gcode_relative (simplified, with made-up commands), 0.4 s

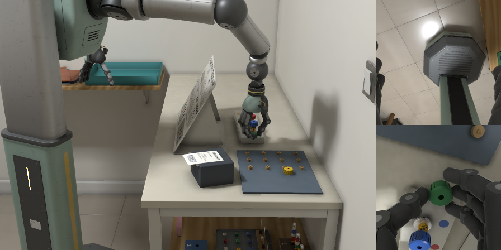R 346 -599 63, 0 0 -100, -69 72 0, 24, tips 0 -19 145, 23 14 146, 0 23 147, -23 14 146. L 454 170 137, 0 0 -100, 0 -100 0, 126, tips 0 76 145, 23 -74 147, 0 -74 147, -23 -74 147. Base. Camera -1171 -1075 721, 83 41 -37, 44 -90 -1

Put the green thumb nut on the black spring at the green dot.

T1 G91 G1 X12.6 Y6.1 Z39.4 A0.0 B0.0 C8.5 S9.7
T1 M100 (thumb) 0.0 -3.0 1.1
T1 M100 (middle) 0.0 1.4 0.3
T1 M100 (ring) 0.0 1.2 0.0
T2 G91 G1 X-0.3 Y0.0 Z0.1
